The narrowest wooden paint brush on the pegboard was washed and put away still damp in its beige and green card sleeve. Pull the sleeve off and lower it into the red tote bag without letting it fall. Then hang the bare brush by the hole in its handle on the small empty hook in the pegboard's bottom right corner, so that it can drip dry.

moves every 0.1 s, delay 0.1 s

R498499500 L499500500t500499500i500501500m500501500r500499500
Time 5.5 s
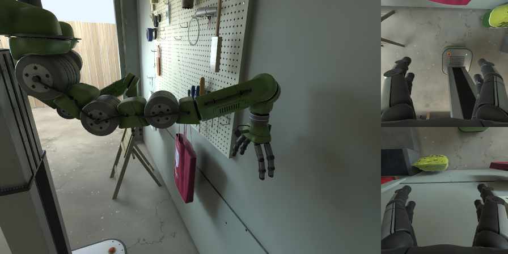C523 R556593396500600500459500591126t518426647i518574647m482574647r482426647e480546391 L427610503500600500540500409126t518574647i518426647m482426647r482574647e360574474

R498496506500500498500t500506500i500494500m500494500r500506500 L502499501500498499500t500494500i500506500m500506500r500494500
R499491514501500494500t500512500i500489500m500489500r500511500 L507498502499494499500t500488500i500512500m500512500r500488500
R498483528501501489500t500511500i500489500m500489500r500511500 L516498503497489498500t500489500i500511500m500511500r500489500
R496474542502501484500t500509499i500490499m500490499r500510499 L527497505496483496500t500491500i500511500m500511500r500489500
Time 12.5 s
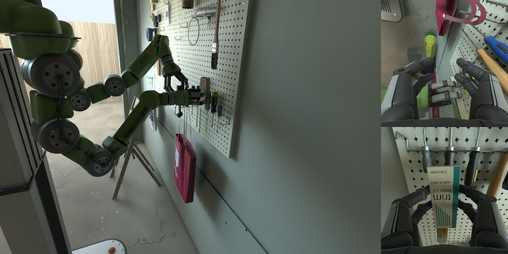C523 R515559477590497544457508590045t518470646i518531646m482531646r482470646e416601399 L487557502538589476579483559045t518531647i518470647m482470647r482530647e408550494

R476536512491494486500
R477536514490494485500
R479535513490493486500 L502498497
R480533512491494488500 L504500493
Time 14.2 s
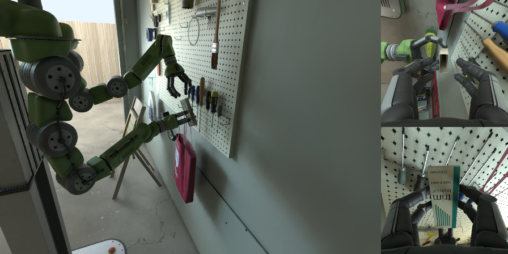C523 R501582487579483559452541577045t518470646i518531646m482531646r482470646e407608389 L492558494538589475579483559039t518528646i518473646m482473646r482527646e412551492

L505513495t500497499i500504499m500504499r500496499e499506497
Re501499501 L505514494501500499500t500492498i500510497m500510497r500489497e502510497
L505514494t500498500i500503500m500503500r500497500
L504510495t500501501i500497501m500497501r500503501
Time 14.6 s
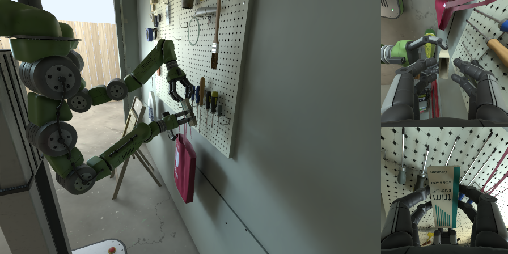C523 R501582487579482559452541577045t518470646i518531646m482531646r482470646e407607389 L494564492538589476579482559027t518523645i518479645m482479645r482520645e412555490

L502507497
hold
Lt500501500
hold
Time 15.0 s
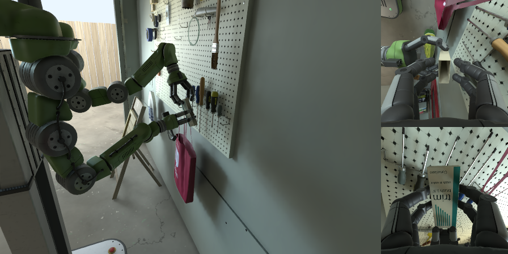C523 R501582487579483559452541577045t518470646i518531646m482531646r482470646e407607388 L495566492538589476579482559036t518526646i518474646m482474646r482526646e413557490

Lt500495500i500504500m500504500r500495500
Lt500495500
Lt500495500i500505500m500505500
Lt500495500i500504500m500504500r500495500
Li500504500m500504500
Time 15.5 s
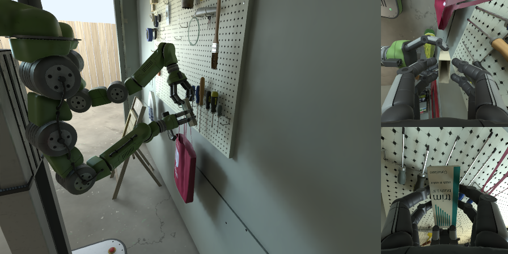C523 R501582487579483559452541577045t518470646i518531646m482531646r482470646e407607388 L495566492538589476579482559025t518519646i518479646m482479646r482520646e413557490

Lt500495500i500504500m500504500r500495500
Lt500495500i500504500m500504500r500495500
Lt500501500i500504500m500505500r500495500
Lt500499499i500502499m500502499r500499499
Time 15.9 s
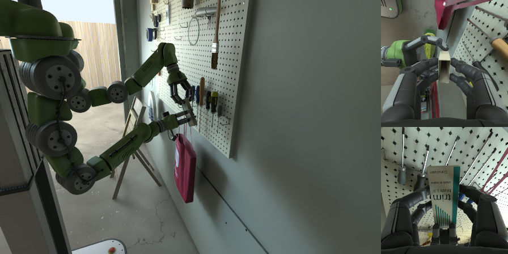C523 R501582487579483559452541577045t518470646i518531646m482531646r482470646e407607388 L495565492538589476579482559019t518517647i518482647m482482647r482516647e413557490

Lt500493498i500509497m500509497r500492497
Lt500487495i500515494m500515494r500484493
Lt500485494i500519492m500519492r500480491
Lm500519492r500481492
Li500519492
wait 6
Rt500513497i500481495m500481495r500519495 L498498499
R498499499t500501500i500499500m500499500r500501500
R494500496t500499500i500501500m500501500r500499500
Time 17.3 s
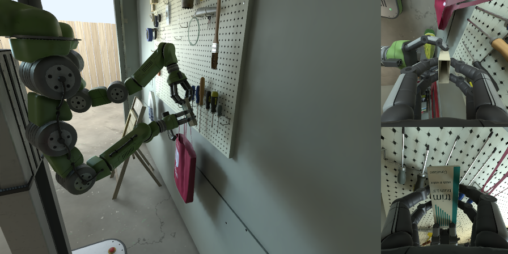C523 R501582487579482559452541577047t518469646i518532646m482532646r482469646e407607388 L495565492538589476579482559016t518515646i518483646m482483646r482515646e413557490

R489502491t500499500i500501500m500501500r500499500
R483503483501501500500t500499500i500501500m500501500r500499500 L499499500500500501500
R481502475502502501500t500498500i500502500m500502500r500498500
R489496469505504503500t500492500i500508500m500508500r500492500
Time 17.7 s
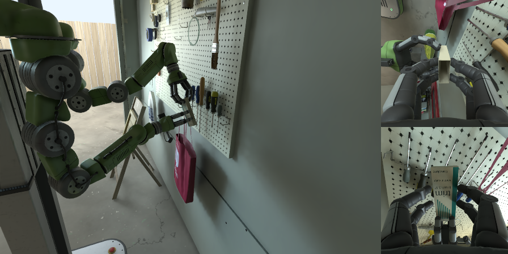C523 R495583481580483557453540578051t518467646i518533646m482533647r482467646e402607381 L495565492537590476579483559016t518515646i518483646m482483646r482515646e413556490

R501492465508506505500t500489500i500510500m500510500r500489500
R512487463510508506500
R517483464511509507500 L499500500
R517476471510508508500i500502500m500502500
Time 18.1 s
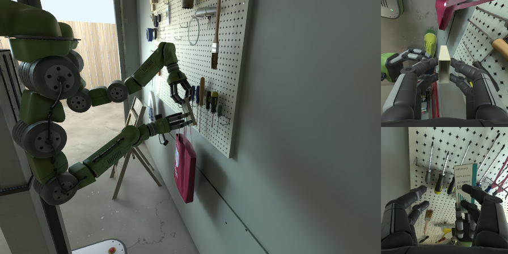C523 R498578465587483546458525587070t518457646i518543646m482543647r482457646e398606376 L495565492537590476579483559016t518515646i518483646m482483646r482515646e413556490

R514467480508506508500
R511459491505504507500
R509452500503502507500
R508449504503500507500
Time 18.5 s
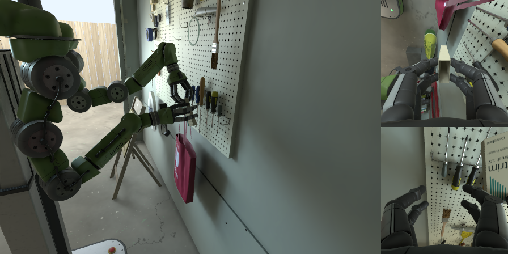C523 R504562459591488539462512592071t518456646i518543647m482543647r482457646e403605382 L495565492537590476579483559016t518515646i518483646m482483646r482515646e413556490

R507449505503499507500e528493536
R507449504502499507500e531489539
R507449504502500507500e534484542
R507449505502500506500
